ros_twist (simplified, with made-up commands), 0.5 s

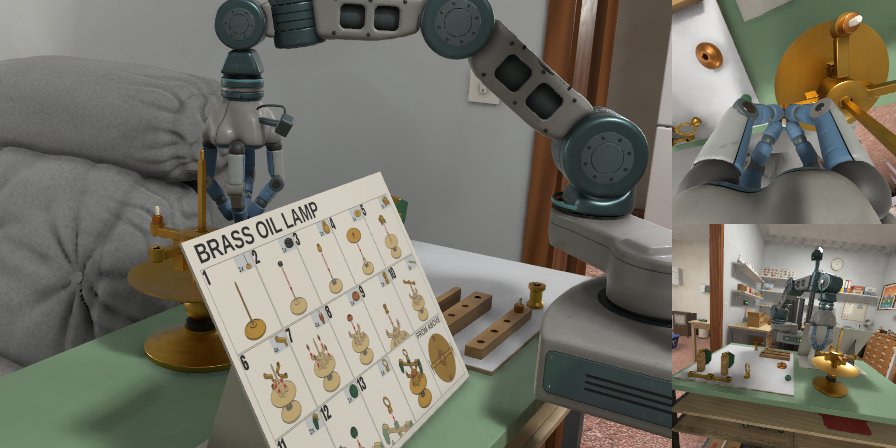R 621 141 188, -1 0 -100, 86 50 -1, 10, tips 0 -14 157, 15 0 157, 0 15 157, -15 0 157. Base. Camera -136 1074 498, 52 -81 -26, -84 -55 4

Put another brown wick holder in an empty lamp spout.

twist: {linear: {x: 0.000, y: 0.000, z: 0.000}, angular: {x: 0.00, y: 0.00, z: 0.00}}
gripper: {position: 0.021}
thumb: {thumb_x: 0.000, thumb_y: -0.025, thumb_z: 0.008}
index: {index_x: 0.031, index_y: -0.002, index_z: 0.011}
middle: {middle_x: 0.004, middle_y: 0.035, middle_z: 0.014}
ring: {ring_x: -0.035, ring_y: -0.002, ring_z: 0.014}
cmd_vel: {linear: {x: 0.000, y: 0.000}, angular: {z: 0.000}}
